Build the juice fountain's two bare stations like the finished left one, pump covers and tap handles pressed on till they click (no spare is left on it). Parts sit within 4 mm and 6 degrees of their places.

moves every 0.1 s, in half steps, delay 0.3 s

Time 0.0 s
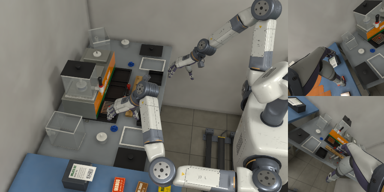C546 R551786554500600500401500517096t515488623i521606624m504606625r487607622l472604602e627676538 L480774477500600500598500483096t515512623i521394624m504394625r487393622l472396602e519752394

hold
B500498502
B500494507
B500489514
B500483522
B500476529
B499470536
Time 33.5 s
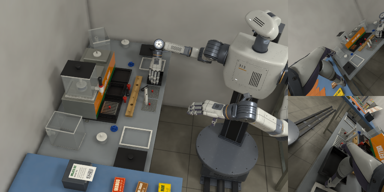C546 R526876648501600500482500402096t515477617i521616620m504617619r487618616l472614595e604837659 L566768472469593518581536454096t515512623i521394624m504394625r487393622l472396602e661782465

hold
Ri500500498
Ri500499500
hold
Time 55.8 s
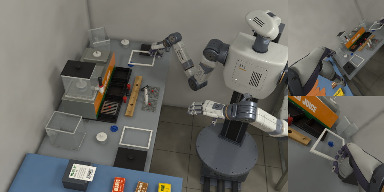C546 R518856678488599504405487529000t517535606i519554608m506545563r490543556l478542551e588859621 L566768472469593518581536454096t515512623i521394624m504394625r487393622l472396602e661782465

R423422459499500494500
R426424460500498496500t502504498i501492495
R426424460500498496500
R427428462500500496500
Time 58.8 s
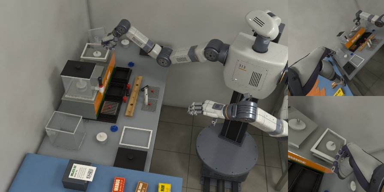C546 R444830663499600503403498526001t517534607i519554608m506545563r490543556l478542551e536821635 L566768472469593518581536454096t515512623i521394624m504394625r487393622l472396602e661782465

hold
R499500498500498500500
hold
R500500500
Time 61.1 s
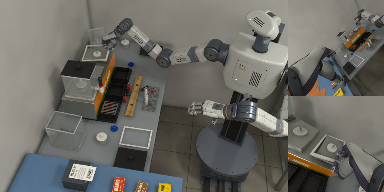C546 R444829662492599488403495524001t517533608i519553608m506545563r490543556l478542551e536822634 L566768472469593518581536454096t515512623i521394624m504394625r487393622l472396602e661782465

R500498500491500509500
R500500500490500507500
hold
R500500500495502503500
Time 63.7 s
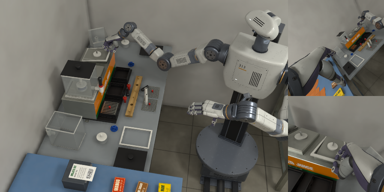C546 R445836663479591465404488527001t517533607i519554608m506545563r490543556l478542551e538827631 L566768472469593518581536454096t515512623i521394624m504394625r487393622l472396602e661782465

hold
hold
hold
hold
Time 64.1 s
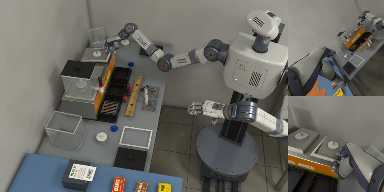C546 R445837663479591463404488527001t517534607i519554608m506545563r490543556l478542551e538828630 L566768472469593518581536454096t515512623i521394624m504394625r487393622l472396602e661782465

Rt500504498i501495497
R500500500t500501499i500498499
R500500500501500502500t500499500i500501500
Rt500496500i500503500
Rt500494502i499506500
Rt500496500i499510499m500499505r500500503l501498504
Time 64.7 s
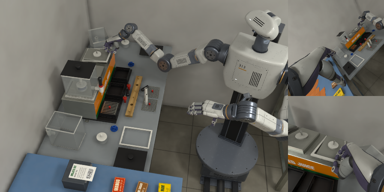C546 R445837663479591463404488527001t517534607i519554609m506545563r490543556l478542551e538828630 L566768472469593518581536454096t515512623i521394624m504394625r487393622l472396602e661782465

Rm500498507r500499503l500499503
Ri499504500m500499508r500498507l501498506
Ri500501500m500499507r500499503l500499503
R500500500501500502500l500500503
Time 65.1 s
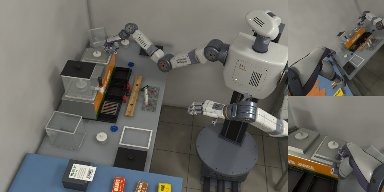C546 R445837663478591464405488527009t517529607i518562608m506545565r490542557l478541553e539829630 L566768472469593518581536454096t515512623i521394624m504394625r487393622l472396602e661782465

R501500502502500510500t500501500m500500502r500500502l500500502
R503500501503500516500m500500501
R502500499502500519500
R502500499503500521500m500500501r500500502l501500501
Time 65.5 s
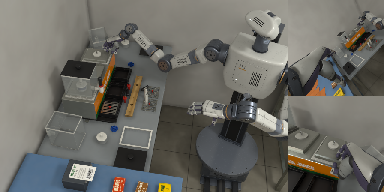C546 R445837663477591464405487527010t517529606i518564608m506543573r490541561l478540557e539829630 L566768472469593518581536454096t515512623i521394624m504394625r487393622l472396602e661782465

R502498499503500521500r500500502l501500501
R504500500503500521500
R502500499503500521500
R502502499503500521500r500499501
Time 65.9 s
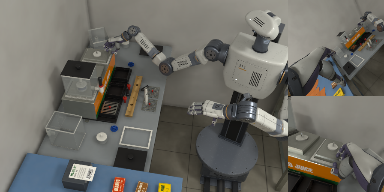C546 R445837663465587466407473526009t517530606i518564608m506543574r490541564l478540559e541833627 L566768472469593518581536454096t515512623i521394624m504394625r487393622l472396602e661782465

R502500499505498520500
R503500501503500521500
R503500501503500521500
R502502499503500521500
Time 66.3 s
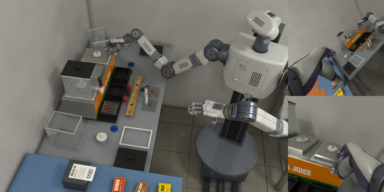C546 R445837663453583468412460526009t517530606i518564608m506543574r490540566l479539559e544837623 L566768472469593518581536454096t515512623i521394624m504394625r487393622l472396602e661782465

R502500499505500520500
R502502499503500521500
R502502499503500521500
R502502499503500521500
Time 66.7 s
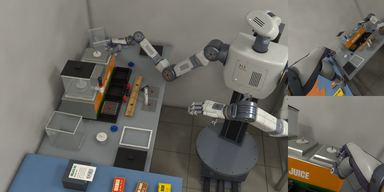C546 R445837663442576470418447524009t517530606i518565608m506543574r490540566l479539559e546841620 L566768472469593518581536454096t515512623i521394624m504394625r487393622l472396602e661782465

R502500499503500521500
R502502499503500521500
R500502500503500521500
R500502500504500518500
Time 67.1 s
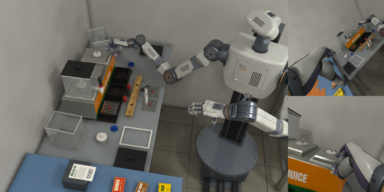C546 R445836663432568472427436523009t517530606i518565608m506543574r490540566l479539559e548843617 L566768472469593518581536454096t515512623i521394624m504394625r487393622l472396602e661782465

R498504501502500513500
R496506502502500508500
R494508501
R496510500
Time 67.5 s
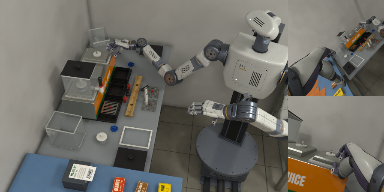C546 R445836663424559474436426521009t517530606i518565608m506543574r490540566l479539559e549845614 L566768472469593518581536454096t515512623i521394624m504394625r487393622l472396602e661782465

R496508500
hold
R498502501
R498502501
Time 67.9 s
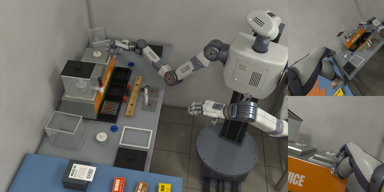C546 R444838663422557474438425521009t517530606i518565608m506543574r490540566l479539559e549845614 L566768472469593518581536454096t515512623i521394624m504394625r487393622l472396602e661782465

hold
Rt500499500
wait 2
R500480500
R500460500
R500446500
R502450499
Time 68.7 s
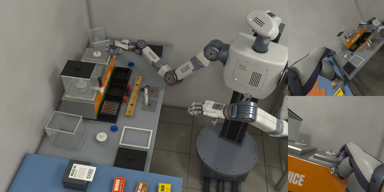C546 R444838663422557474437425521009t517530606i518565608m506543574r490540566l479539559e549845614 L566768472469593518581536454096t515512623i521394624m504394625r487393622l472396602e661782465

R500464500
R500482500
R500494500
R500498500
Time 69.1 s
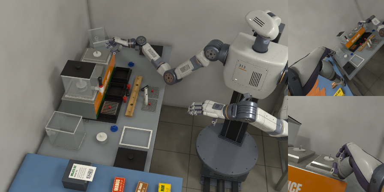C546 R444830663422558474437425521009t517529606i518565608m506543574r490540566l479539559e548844615 L566768472469593518581536454096t515512623i521394624m504394625r487393622l472396602e661782465

hold
hold
hold
B496499499
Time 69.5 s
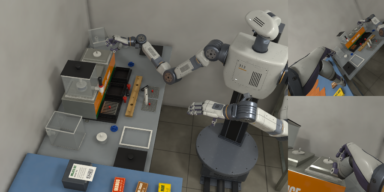C546 R444827663422557474437425521009t517529606i518565608m506543574r490540566l479539559e548843616 L566768472469593518581536454096t515512623i521394624m504394625r487393622l472396602e661782465

B484494497
R501500502 B470489495
B459485493
B459485493
B467488495
B484494497
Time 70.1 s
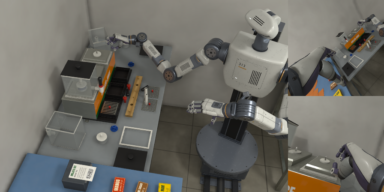C546 R445827670422558475438425521009t517529606i518565608m506543574r490540566l479539559e549843623 L566769478469593519581536453096t515512623i521394624m504394625r487393622l472396602e661782471

hold
hold
R497500495500500500500
hold
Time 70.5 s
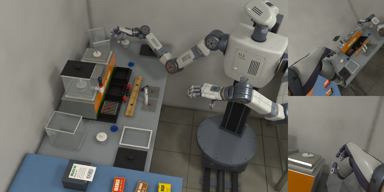C546 R450827690422557476438425522009t517529606i518565608m506543574r490540566l479539559e552843639 L568767497469593518580536452096t515512623i521394624m504394625r487393622l472396602e662782486

hold
R501500502
hold
hold
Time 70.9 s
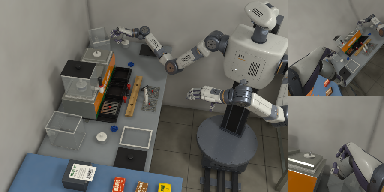C546 R449827688422557476438425522009t517529606i518565608m506543574r490540566l479539559e552843638 L567768494469593519580536452096t515512623i521394624m504394625r487393622l472396602e662782485

hold
hold
R500498500
R498494501501500502500e506502508
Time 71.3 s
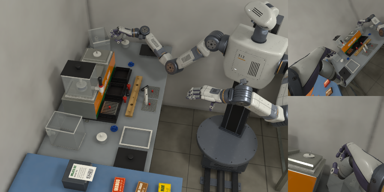C546 R449827688422557476438425522009t517529606i518565608m506543574r490540566l479539559e552843639 L567768494469593519580536452096t515512623i521394624m504394625r487393622l472396602e662782485

R496486502504500503500e512504521
R495482504506500504500e520506533
R495476503507500506500e527504543
R494472501506500508500e534504553
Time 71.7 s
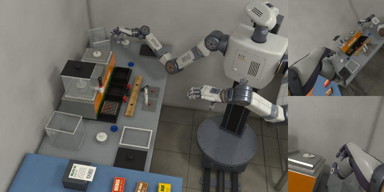C546 R449827688421557476438424522009t517529606i518565608m506543574r490540566l479539559e552843639 L567768494469593519580536452096t515512623i521394624m504394625r487393622l472396602e662782485

R492472497505500506500e540500561
R492476493503498507500e543496568
R493480490503496505500e548490573
R495492489e549484576
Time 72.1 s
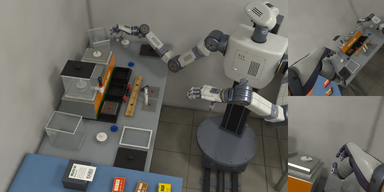C546 R448822689420555478441421519009t517529606i518565608m506543574r490540566l479539559e557844647 L567768494469593519580536452096t515512623i521394624m504394625r487393622l472396602e662782485

R497500488498498501500e550478578
R499510489497498499500e548472574
R504518494496498497500e546468569
R506524499495500494500e542464564
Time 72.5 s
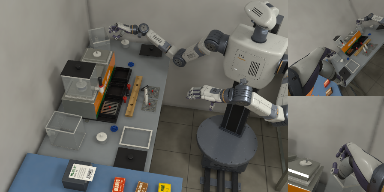C546 R446818687418553478443419516009t517529606i518565608m506543574r490540566l479539559e566842661 L567768494469593519580536452096t515512623i521394624m504394625r487393622l472396602e662782485

R509528505495502494500e537464555
R510528506495502494500e531464547
R511526508495502494500e524468537
R509520509496502495500e517476527
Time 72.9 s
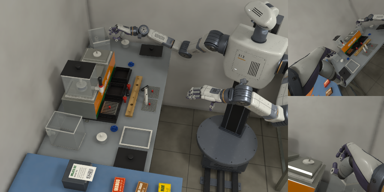C546 R447821686419554476441421518009t517529606i518565608m506543574r490540566l479539559e576836675 L567768494469593519580536452096t515512623i521394624m504394625r487393622l472396602e662782485

R505514506498502496500e510484517
hold
R501502502
hold
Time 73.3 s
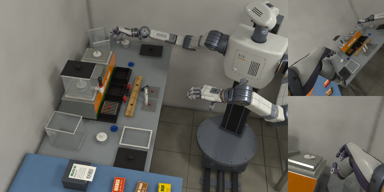C546 R449826688421557476439424522009t517529606i518565608m506543574r490540566l479539559e581830683 L567768494469593519580536452096t515512623i521394624m504394625r487393622l472396602e662782485

hold
hold
R504502485499500498500t500499500i500501500
R510504469500500496500e520458537
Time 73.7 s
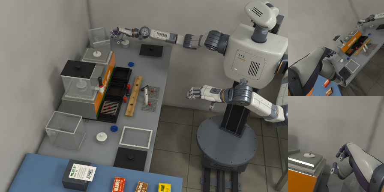C546 R449827688422557476438425522009t517529606i518565608m506543574r490540566l479539559e582829684 L567768494469593519580536452096t515512623i521394624m504394625r487393622l472396602e662782485

R516504455501500493500e522478523
R523504441502500490500e515544471
R527508425503502488500e511590429
R531510412504502485500e506594415
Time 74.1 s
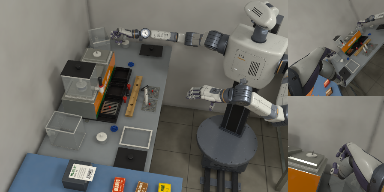C546 R450828684423559476437426522010t517529606i518565608m506543574r490540566l479539559e583826687 L567768494469593519580536452096t515512623i521394624m504394625r487393622l472396602e662782485

R537512401506502484500
R541512394505502482500
R541512390505502482500
R542512387507500481500
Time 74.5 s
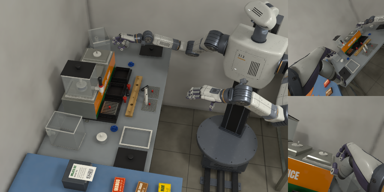C546 R456830669428566478430431521011t517529606i518565608m506543574r490540566l479539559e586838677 L567768494469593519580536452096t515512623i521394624m504394625r487393622l472396602e662782485

R540512388507500481500
R540512388505500482500
R541514390505502482500
R540514388505500482500
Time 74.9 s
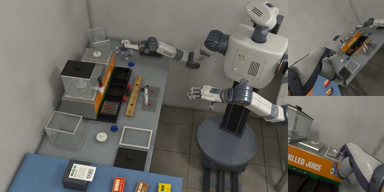C546 R465832647436575481423439519011t517529606i518565608m506543574r490540566l479539559e586850662 L567768494469593519580536452096t515512623i521394624m504394625r487393622l472396602e662782485

R540514388504500480500
R539514386504500480500
R540514388507502481500
R541512385507502481500e478510435
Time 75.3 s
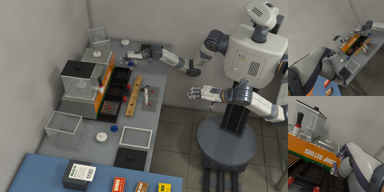C546 R473835625446582484416448518011t517529606i518565608m506543574r490540566l479539559e585856649 L567768494469593519580536452096t515512623i521394624m504394625r487393622l472396602e662782485

R542514387505500482500
R540514388504500480500
R540514388504500480500
R538514389505500482500
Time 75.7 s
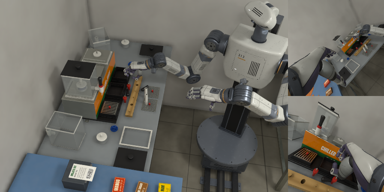C546 R482838602456589488411459518011t517529606i518565608m506543574r490540566l479539559e582859635 L567768494469593519580536452096t515512623i521394624m504394625r487393622l472396602e662782485

R540514388505500482500
R539514386505502482500e477490427
R541514385504502480500e473484433
R538514389504500480500e463478445
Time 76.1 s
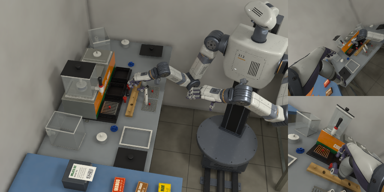C546 R490841580468594491406469517011t517529606i518565608m506543574r490540566l479539559e578859620 L567768494469593519580536452096t515512623i521394624m504394625r487393622l472396602e662782485

R538514389504500480500e470476437
R540514388505502482500e484476424
R542514387505502482500
R539518391505500482500
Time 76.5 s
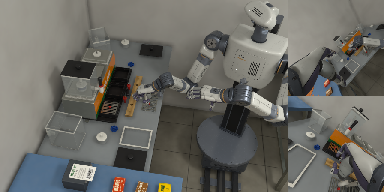C546 R498844558480598494403481517011t517529606i518565608m506543574r490540566l479539559e573856607 L567768494469593519580536452096t515512623i521394624m504394625r487393622l472396602e662782485

R533526402503500483500
R530538417502500486500
R525552435502500490500
R517564452503500492500
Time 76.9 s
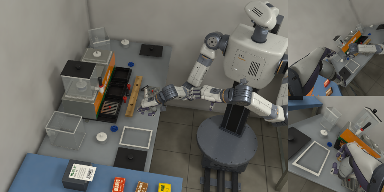C546 R507847536492600498402492517011t517529606i518565608m506543574r490540566l479539559e572851591 L567768494469593519580536452096t515512623i521394624m504394625r487393622l472396602e662782485

R511574466
R506578480
R505576491499500498500
R502560499
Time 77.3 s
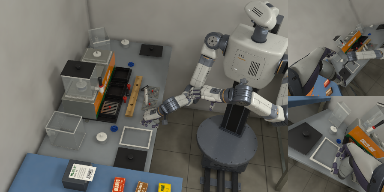C546 R511858524499600500402499518011t517529606i518565608m506543574r490540566l479539559e576849582 L567768494469593519580536452096t515512623i521394624m504394625r487393622l472396602e662782485

R500534500
R500514500
hold
hold
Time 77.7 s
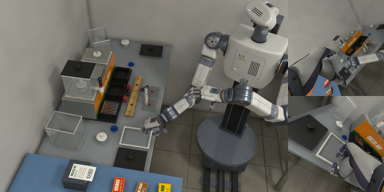C546 R512871522500600500402500518011t517529606i518565608m506543574r490540566l479539559e579851584 L567768494469593519580536452096t515512623i521394624m504394625r487393622l472396602e662782485

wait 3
R499520498e485504516
R499540498500498500500e475506527
R499554498e473506533
R499552498e478502528
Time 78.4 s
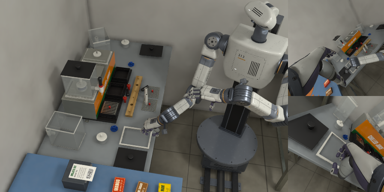C546 R512872522500600500402500518011t517529606i518565608m506543574r490540566l479539559e580851584 L567768494469593519580536452096t515512623i521394624m504394625r487393622l472396602e662782485

R500536500e481500520
R500518500e484500514
Re485498510
R500502500
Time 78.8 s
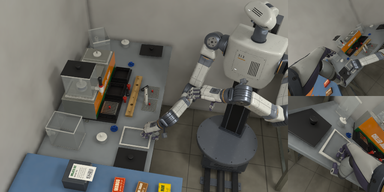C546 R512881521500600500401500517011t517529606i518565608m506543574r490540566l479539559e575852589 L567768494469593519580536452096t515512623i521394624m504394625r487393622l472396602e662782485

Re485496510
hold
hold
Ri499500501
